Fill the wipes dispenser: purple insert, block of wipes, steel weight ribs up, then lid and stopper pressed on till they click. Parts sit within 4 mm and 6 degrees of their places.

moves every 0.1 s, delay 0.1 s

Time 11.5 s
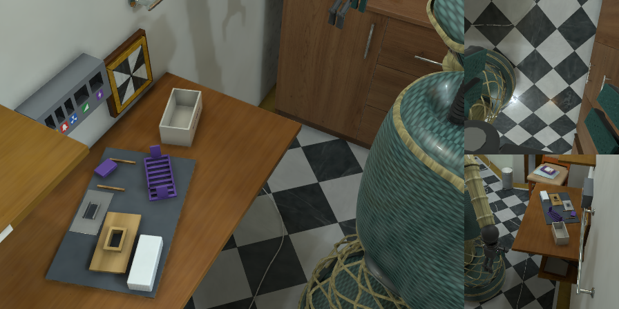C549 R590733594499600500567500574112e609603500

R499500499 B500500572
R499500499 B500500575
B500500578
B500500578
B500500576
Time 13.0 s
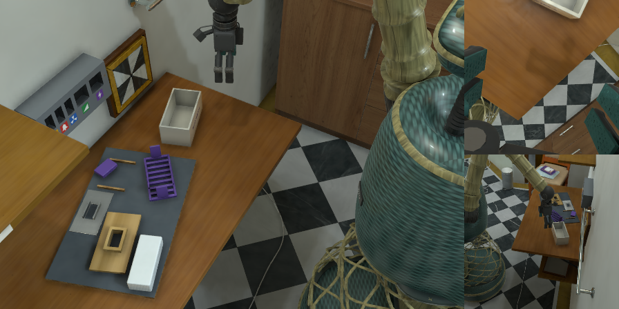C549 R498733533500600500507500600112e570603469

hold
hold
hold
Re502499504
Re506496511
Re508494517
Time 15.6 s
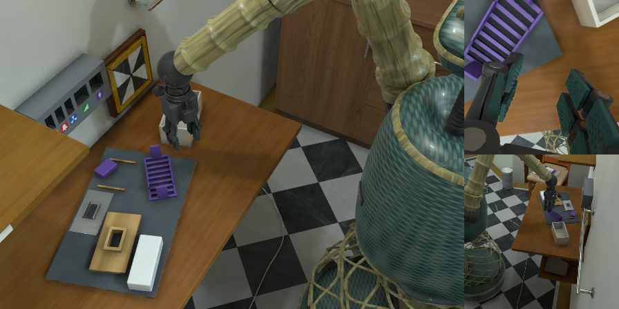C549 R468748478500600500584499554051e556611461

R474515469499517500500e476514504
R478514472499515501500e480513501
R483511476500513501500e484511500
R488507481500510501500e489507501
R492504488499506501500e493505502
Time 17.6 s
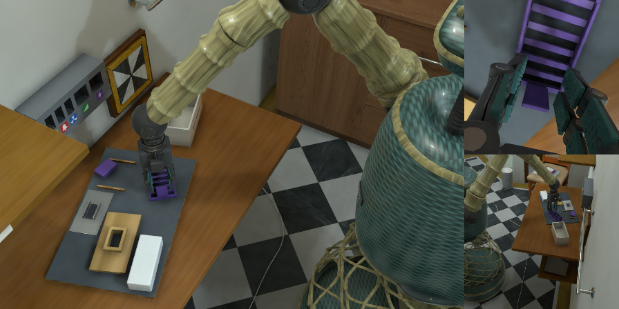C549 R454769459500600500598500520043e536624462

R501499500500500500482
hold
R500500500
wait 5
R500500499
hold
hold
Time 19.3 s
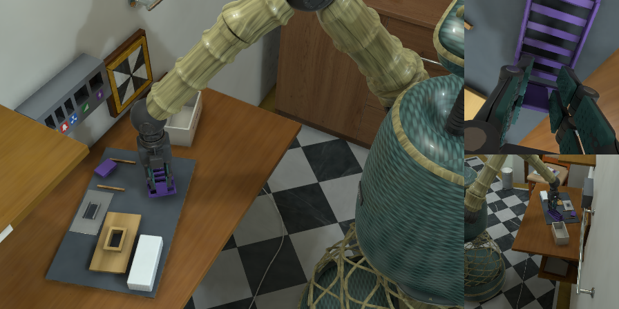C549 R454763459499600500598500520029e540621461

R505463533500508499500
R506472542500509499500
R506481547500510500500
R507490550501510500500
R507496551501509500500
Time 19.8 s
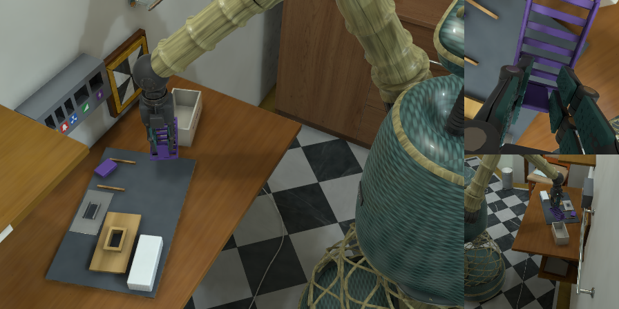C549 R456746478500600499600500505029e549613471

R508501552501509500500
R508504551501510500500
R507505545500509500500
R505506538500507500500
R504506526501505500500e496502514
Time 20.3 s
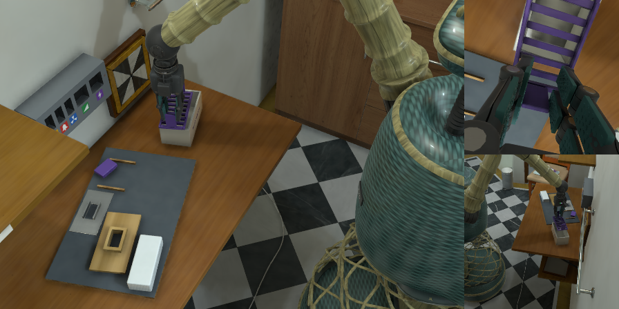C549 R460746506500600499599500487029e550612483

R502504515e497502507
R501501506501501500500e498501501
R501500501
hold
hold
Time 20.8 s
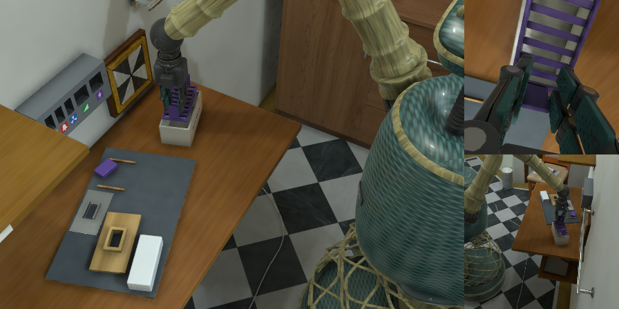C549 R462748514500600500598500482029e548612487

R499504498
R498508497500500499500
R499510498
R500511499
R500514499
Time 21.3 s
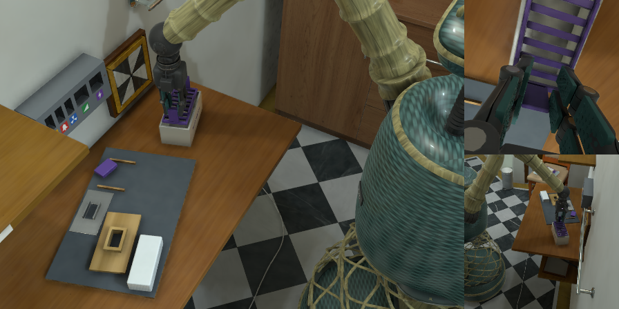C549 R461751513501600500598499482029e546614487

R500517500
R500524501
R500528500
R501525500
R501520500
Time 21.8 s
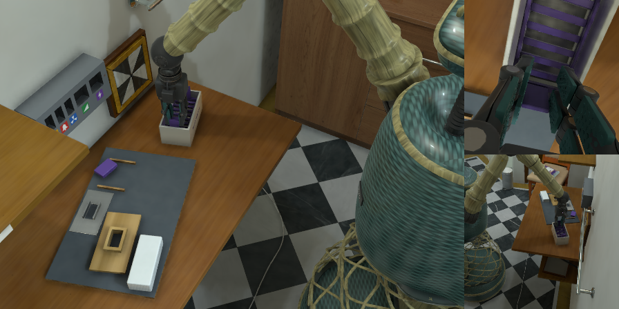C549 R461763513501600500598499482029e539618488

R501514500
R500510500
R500505500
hold
hold
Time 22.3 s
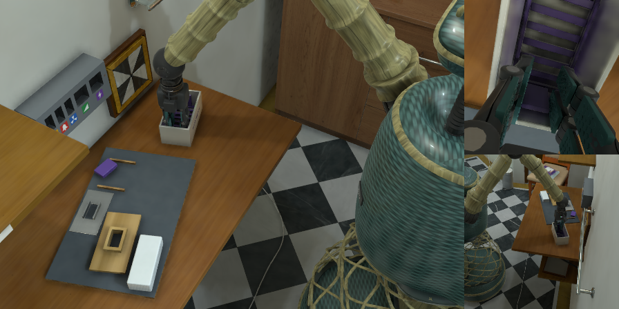C549 R461770514500600500598500482029e535622490

R500500499500500500510
R500500499500500500509
R500500500
hold
R500496500
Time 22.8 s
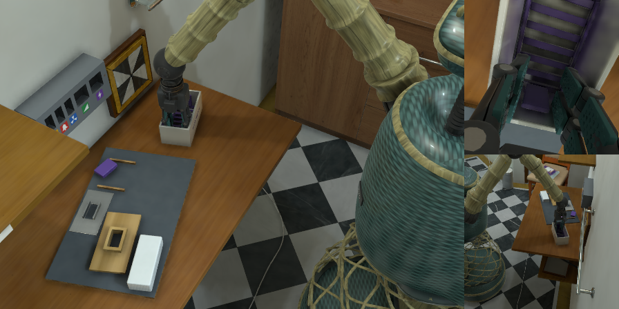C549 R461770514500600500598500482038e535622490

R500490500
R500481500
R500472501
R500471497e517488496
R499477489e514491491
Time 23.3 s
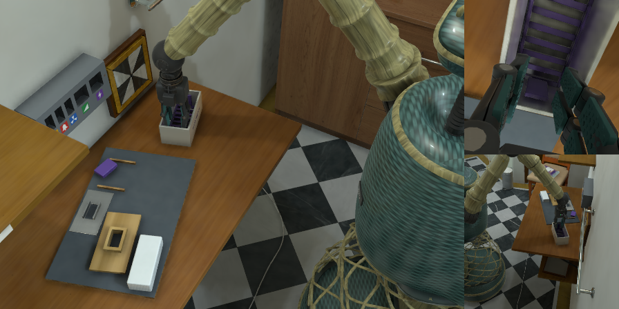C549 R461763514500600500598500482038e540618488

R497486475501500499540e507495478
R495493460503500499500e503499465
R494498450504499499500
R495501447503499499500
R495502446503499500500
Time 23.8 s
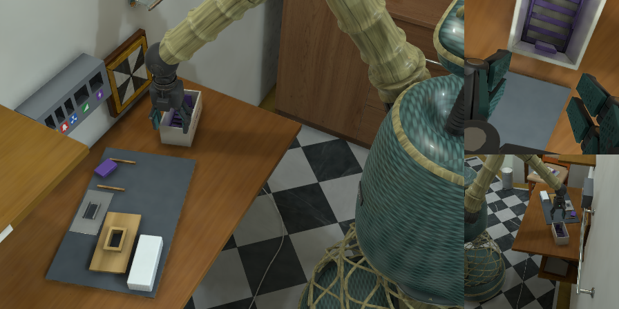C549 R459755498501600504598500482079e544616474

R494503446503500500500e501505473
R494502445503500499500e499503492
R494502447502499499500e497503499
R494503446502499500500e494504500
R493502445503499500500e491506500
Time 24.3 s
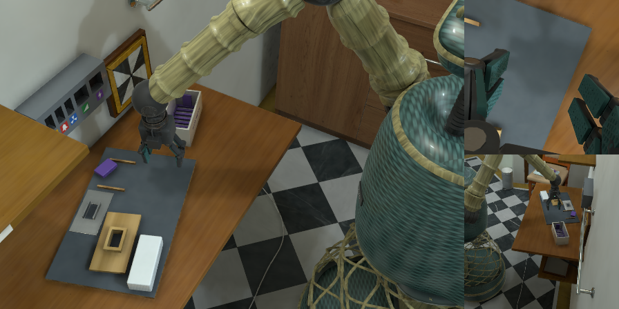C549 R456757468502599510599499483078e544619460

R494502445503499500500e489508501
R494503447502499499500e487510501
R494502448502499499500e483512502
R494502447503499500500e483514499
R494503446503500500500e483517494
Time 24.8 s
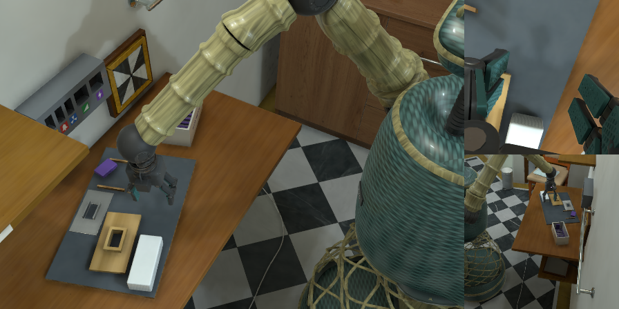C549 R453758438503599516599499485078e537624459

R494503446503500500500e483520488
R494502445502499500500e481522489
R494503446502499499500e478525491
R494503449503499500500e478527490
R495503453503499500500e480527488
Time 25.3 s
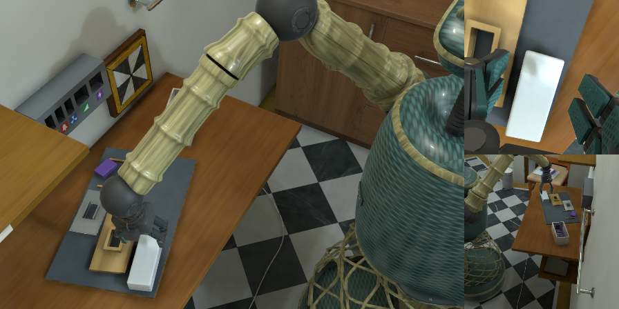C549 R449759408504597522599499486078e527636454

R496502462e483524492
R497501474501500500500e488517496
R499501487e494509497
R500500495500499500500
hold
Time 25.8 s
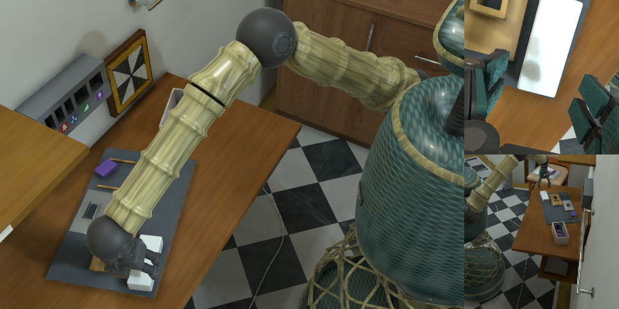C549 R447760390504596526599500486078e519647449

R500500500
hold
hold
R501504502500501500500
R501509504
R501515503
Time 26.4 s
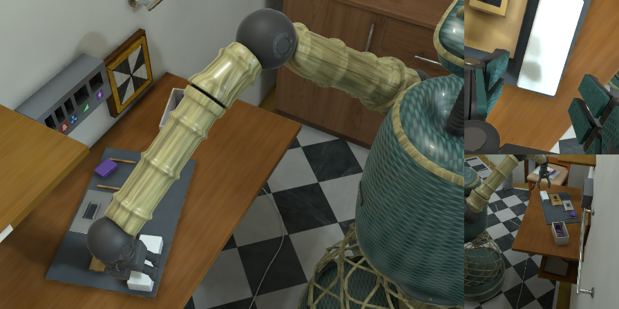C549 R447761390504596526599500487078e519647449

R501518501500500500491
R501516500
R501511501
R501506501e497503502
R500502500
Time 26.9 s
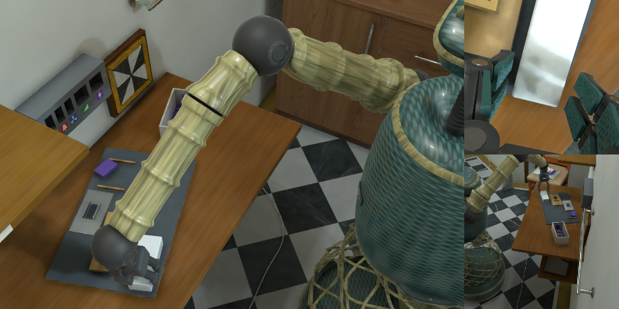C549 R447769391504596526599500486069e517650448

hold
R500499500500500500480
hold
R500500500
hold
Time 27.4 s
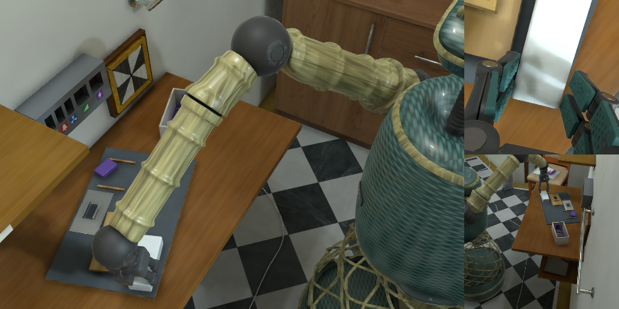C549 R447769391504596526599500486057e517650448

hold
R500500500500500500492
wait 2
R500494499
R500487499
R501477506
R504470516499500500500e510479518
R507472531e510474531
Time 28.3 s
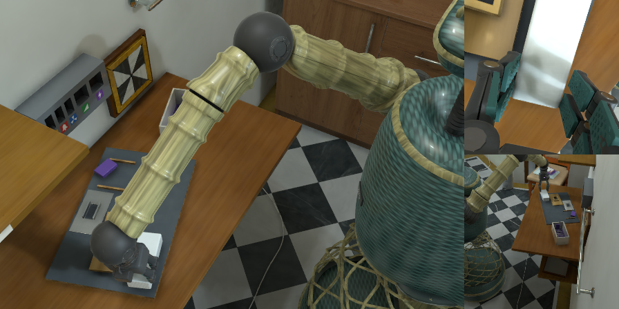C549 R448764392504596526599500486056e519647449

R509479543498501500500e511473538
R509486547498501500500e511475540
R509489548498500500500e511478540
R508490550498500500500e511480540
R507490551498501500500e511483541
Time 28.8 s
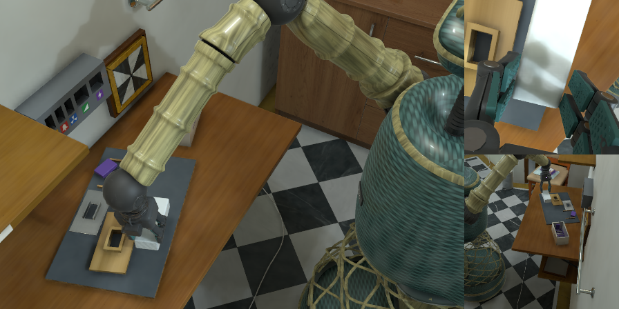C549 R452754414503598521599500486056e525633470

R506489551498501500500e512485542
R505489550499501500500e512488542
R504488549499501500500
R504489549498500500500
R505488550498500500500e516491543
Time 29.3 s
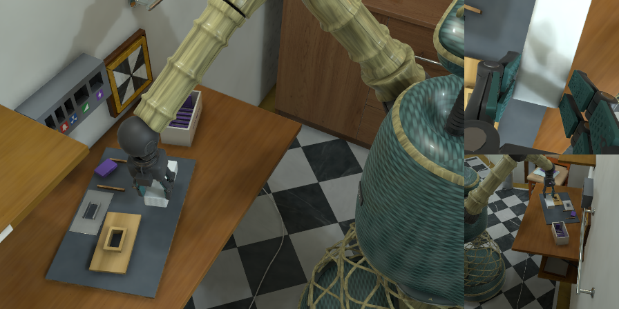C549 R455749442502599517599500485056e532625494

R506489550498501500500e516494544
R505489550498501500500e518495542
R506490549498501500500e519496541
R506490550498501500500e520497541
R506491550498500500500e521500541
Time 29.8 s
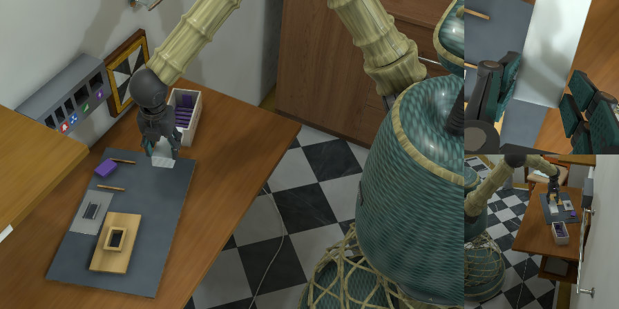C549 R458743469502599511599500484056e542621518

R506493550498500500500e521502540
R506494549498501500500e521503540
R505496549497501501500e521505540
R505498550497501501500e521508539
R505502546497501500500e518510536
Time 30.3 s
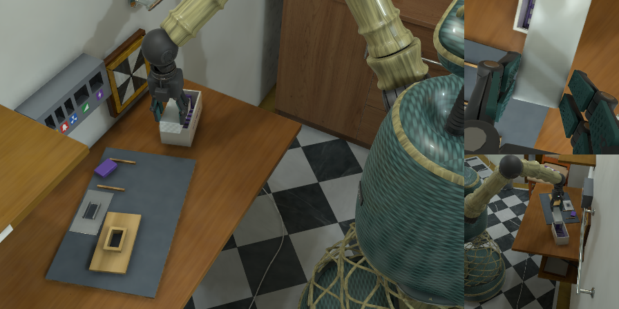C549 R461740497501600505598500483056e553623542

R504504539497500500500e515510530
R503504527e511508521
R502502515499501501500e507505512
R501500506
R501499501501500500500
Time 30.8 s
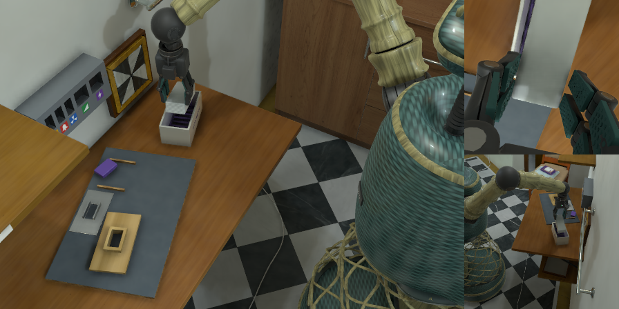C549 R463742516500600500598500482056e561628557

hold
hold
hold
hold
R497504503
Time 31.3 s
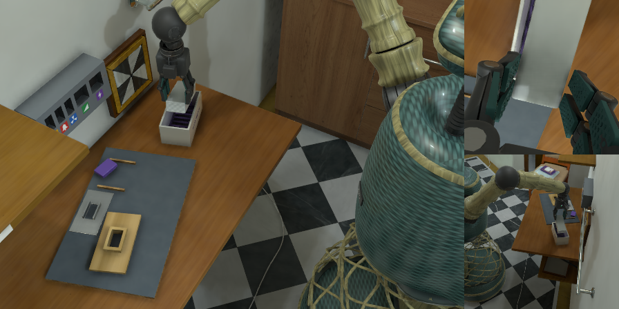C549 R463742516500600500598500482056e561628556

R495510505499500500500
R496519504
R498524501500500500500e488509502
R500525499e488509501
R501522500e490507500
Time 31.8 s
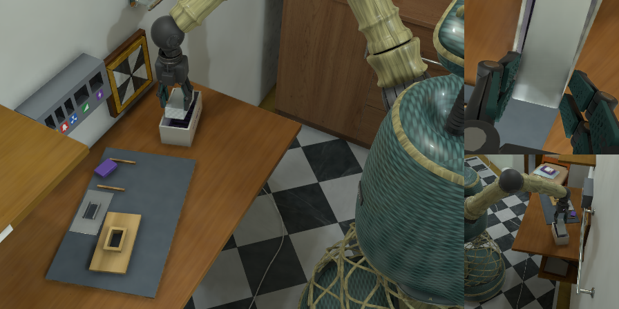C549 R462751518500600499598500482056e557631558

R501518500
R501514500
R501511500
R500508499
R500504499
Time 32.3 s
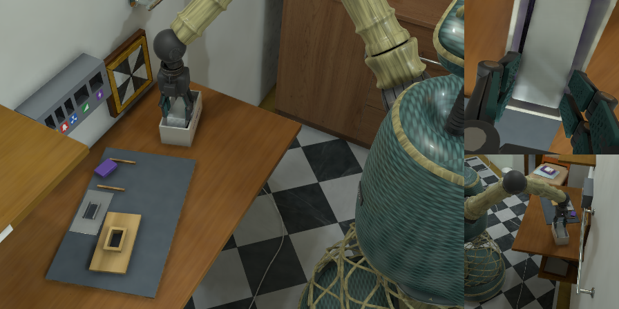C549 R462760518500600500598500482056e553634557

hold
hold
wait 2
R500500500500500500510
R500500500500500500508
hold
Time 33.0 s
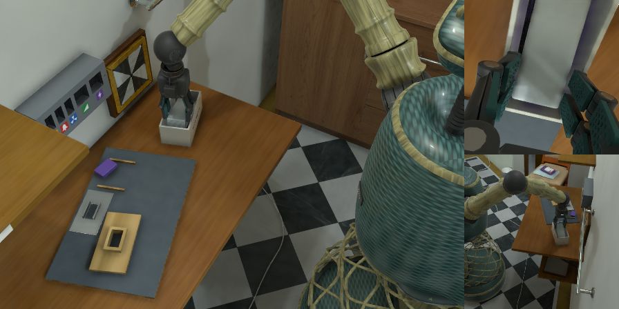C549 R462761518500600499598500482057e552635557

hold
hold
hold
R501494500
R500488499e506497502
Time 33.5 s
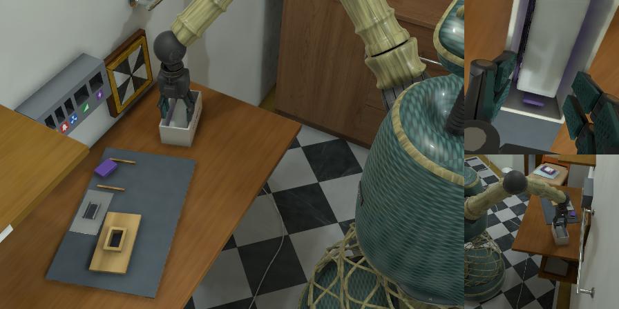C549 R462761518500600499598500482065e552635557

R495485492e500497497
R487486482500500500487e492497488
R479491471e481499479
R474496463e473502473
R471501459e469504470
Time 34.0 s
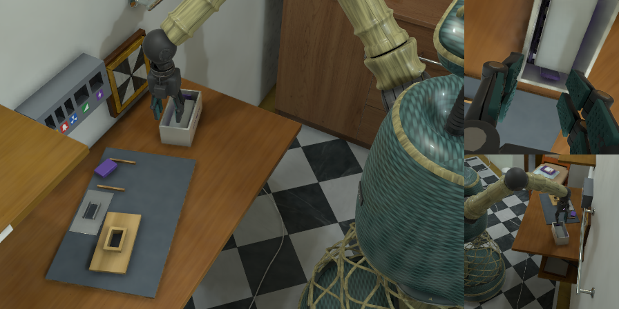C549 R455755509500600499598500482052e549633552

R471504459e468507469
R471506459e469509469
R472507460e470511470
R471508459e470513469
R471508459e472514468
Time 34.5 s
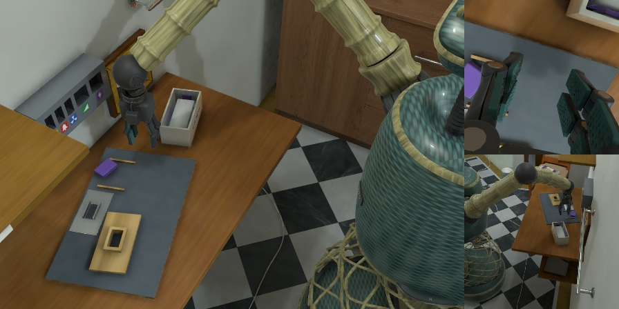C549 R439757487501600500598499482052e532637535

R471508459e473515467
R471507459e474516468
R471507459e475518468
R471508460e476519467
R471508461e477521467
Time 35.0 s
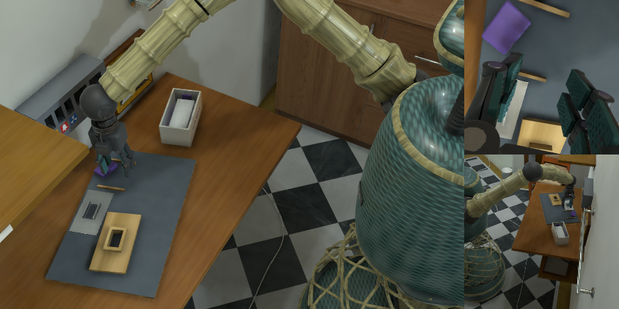C549 R423762464501600500598499482052e517646517

R472508462e479522467
R474508464e481522468
R478508469e484520472
R485506478e489515480
R491504487500501501500e494509488
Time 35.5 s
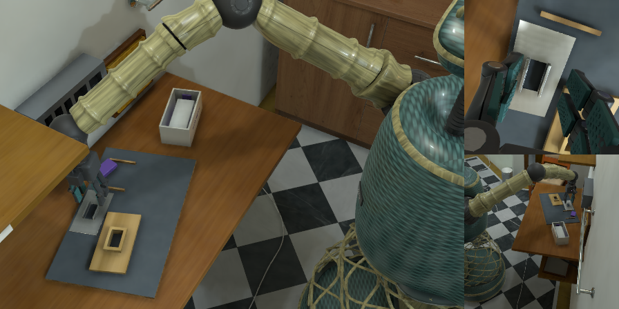C549 R409766445501600500598499482052e505658499

R496501494e497504495
R499499498
hold
hold
hold
R500500501
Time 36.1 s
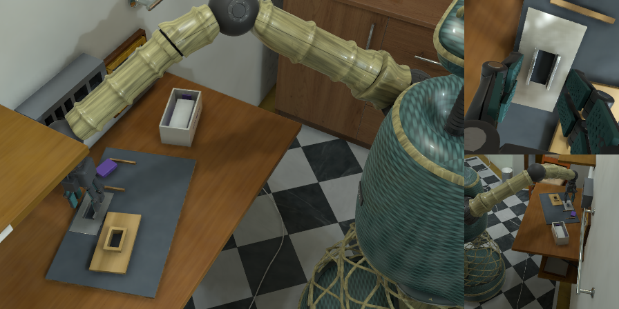C549 R407767442500600500598500481052e503661495

hold
R500500501
hold
hold
R501504500
R501510500
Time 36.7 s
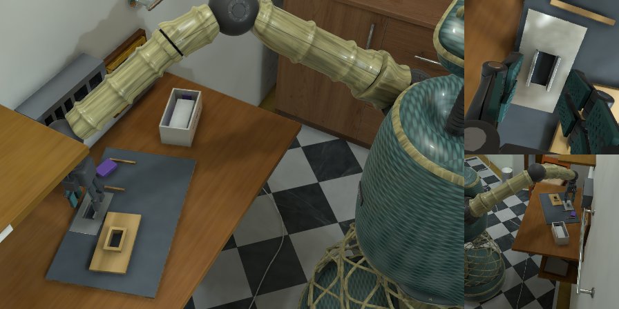C549 R407767443500600500598500481052e503661496

R501516499
R501518499500500500495
R501517500
R501512500
R500506500
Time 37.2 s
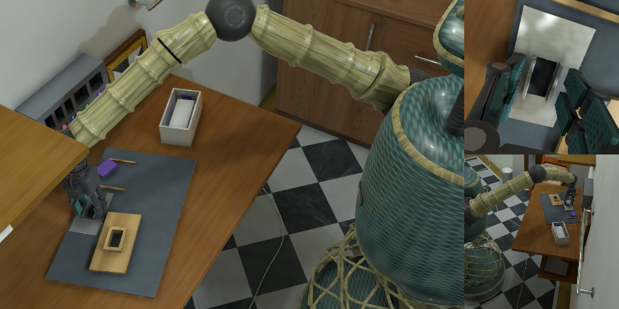C549 R408775443500600500598500481047e502664495

hold
hold
R501500499500500500480
hold
R500499500
hold
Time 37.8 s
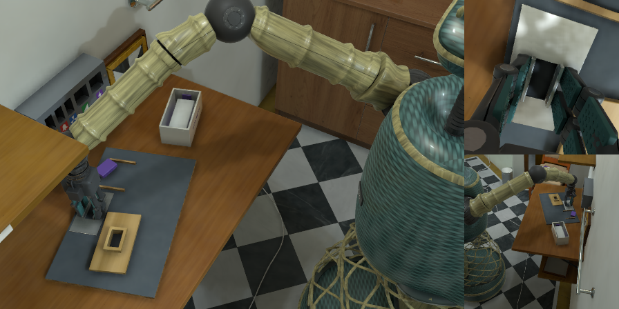C549 R408776443500600500598500481034e501665494

R500499500
R500499500501500500492
hold
R500499499500500500500
hold
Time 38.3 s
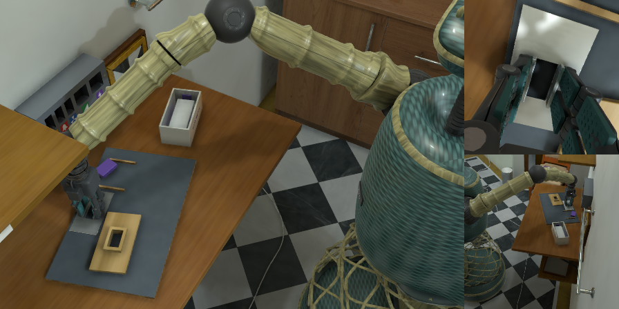C549 R408776443500600500598500481034e501665494

hold
hold
hold
R501498499
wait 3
R500492499e500499503
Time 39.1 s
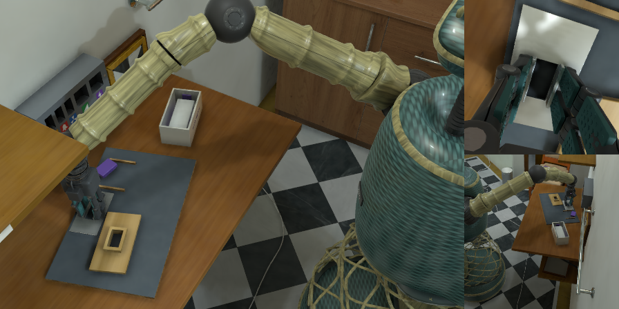C549 R408776442500600500598500481034e501665494

R500484499
R501471503
R505462510
R512465523e516475522
R519475536e519476533
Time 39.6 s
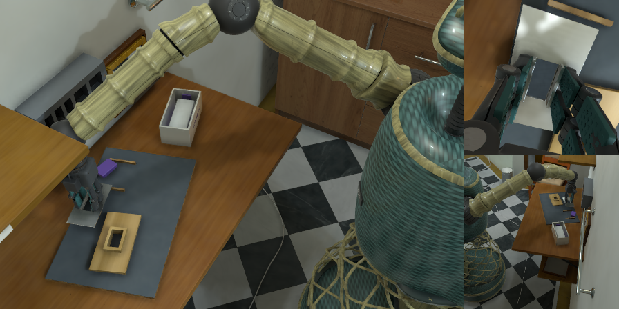C549 R409765444500600500598500481034e505658496

R524485543e521477537
R527491545e522478537
R530492544e524479537
R532491543e526479536
R533490544e528480536
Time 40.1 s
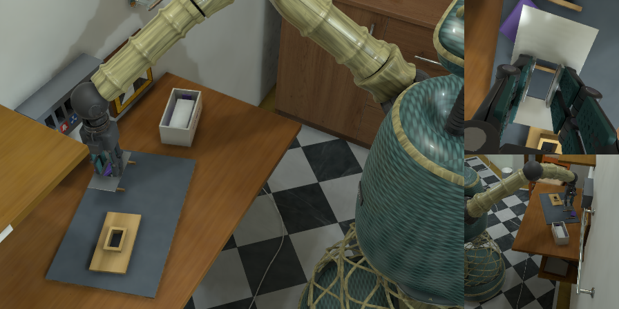C549 R422757466500600500598500481034e517645516

R533490544e529483536
R532492544e529486535
R530493545e530488535
R529495545e530491534
R529496545e530493533
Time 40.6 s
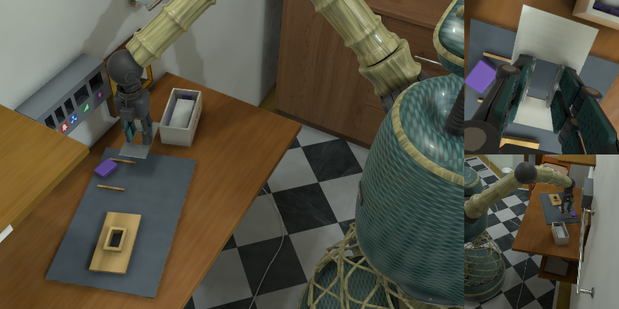C549 R439753491500600500598500481034e534636536

R530498545e531494533
R530500545e530496532
R529504542e528499530
R525506537501499500500e525501526
R517506526
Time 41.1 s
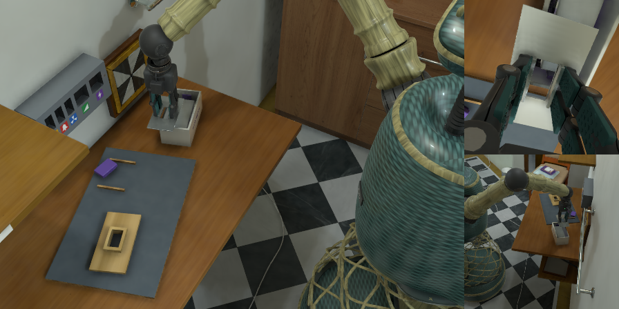C549 R456753515500600500598500481034e551634555

R510504515
R505501507
hold
hold
hold
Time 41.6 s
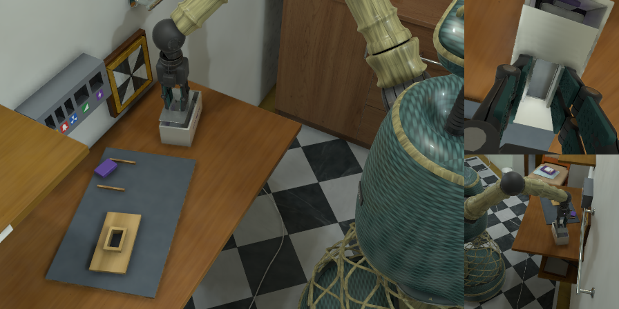C549 R461755523500600500598500482034e556634560

hold
R500499499
hold
R499500498
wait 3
R503499504
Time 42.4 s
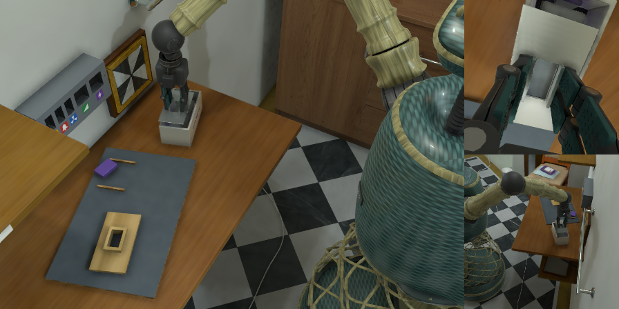C549 R461756523500600500598500482034e555634560

R507501509500499499500
R507504509
R505507506e502505507
R502509503500500500500
R501510501
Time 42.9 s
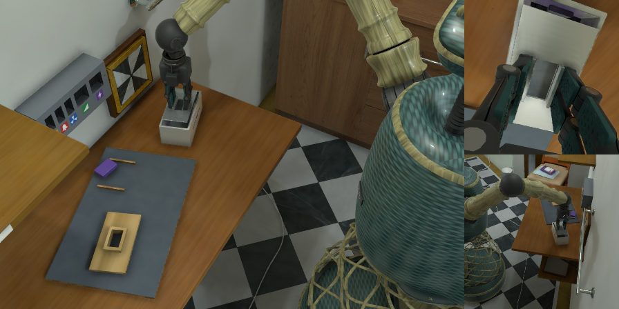C549 R463758526501600500598499483034e557635562

R501511499
R500512499
R500512499
R500510499
R500505499
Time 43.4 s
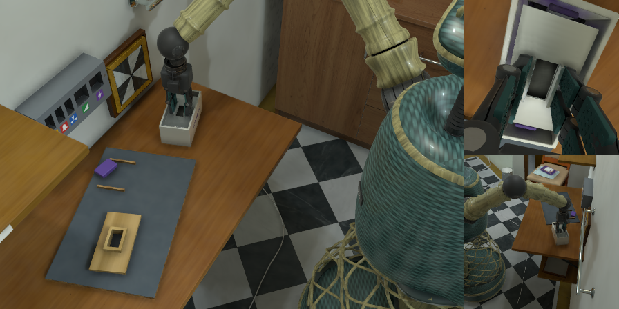C549 R463765527501600500598499483034e554637562

hold
hold
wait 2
R500500500500500500510
R501499500500500500508
hold
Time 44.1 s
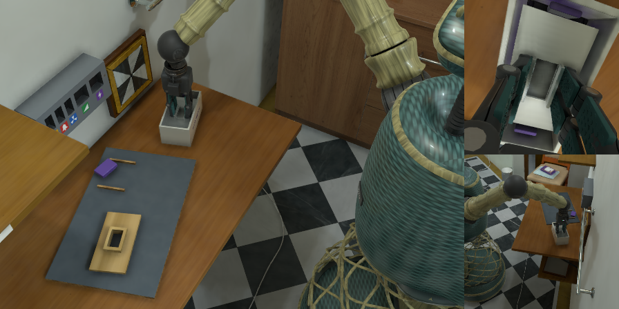C549 R463767527501600500598500483034e553638562

hold
R500497499e502501503
R500492499e504499503
R500484500e508496502
R500477501e511493501
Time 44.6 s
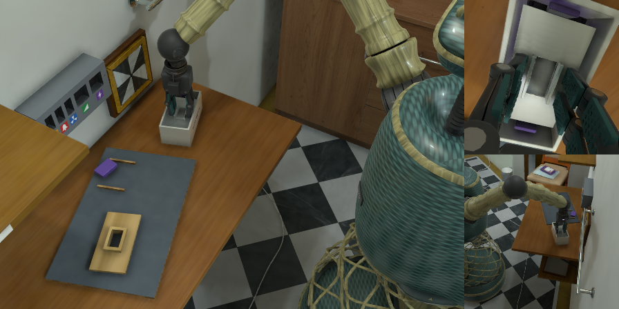C549 R463765526500600500598500483042e554637563

R498478494500500500522e507492497
R494483480e497492489
R489491467e486494480
R485496457e478495473
R484499452500499500500e475496470
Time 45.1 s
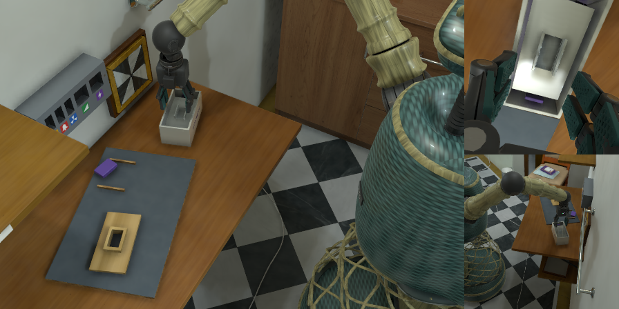C549 R461755519500600500598500483064e554634558

R484501451e474498469
R484504451e474500469
R484505452500499500500e474502468
R484506452e475504468
R484507451e475505468
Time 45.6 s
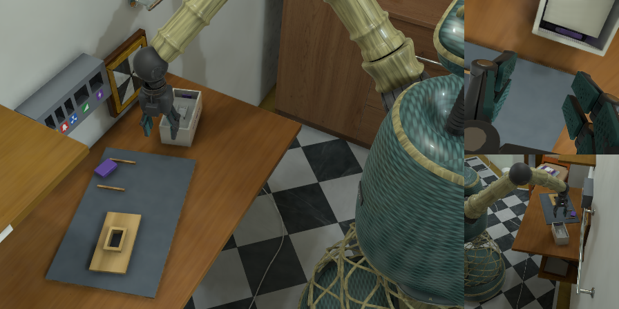C549 R452756492501600501599499484064e539633540

R484507451499499501500e476506468
R484507452e477507467
R484507453e478508466
R484506452e479509466
R485506453500499500500e480511467
